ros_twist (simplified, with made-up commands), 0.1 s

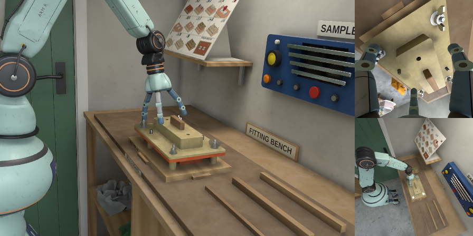R 439 -25 133, 13 -22 -97, 52 -82 25, 142, tips 0 -82 147, 71 41 147, -71 41 147. Base. Camera -24 -1071 475, 43 86 -29, 90 -43 6

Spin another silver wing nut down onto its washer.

twist: {linear: {x: 0.046, y: -0.010, z: 0.151}, angular: {x: 0.00, y: 0.00, z: 0.00}}
gripper: {position: 0.142}
thumb: {thumb_x: 0.000, thumb_y: 0.000, thumb_z: 0.000}
index: {index_x: 0.000, index_y: 0.000, index_z: 0.000}
middle: {middle_x: 0.000, middle_y: 0.000, middle_z: 0.000}
cmd_vel: {linear: {x: 0.000, y: 0.000}, angular: {z: 0.00}}
